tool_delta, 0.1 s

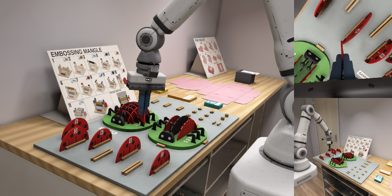R 17 316 924, -1 100 -1, -96 -1 -27, 2. Base. Camera 459, 3 28 96, 100 -10 0

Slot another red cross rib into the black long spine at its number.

R482450501501500472498 B500500500
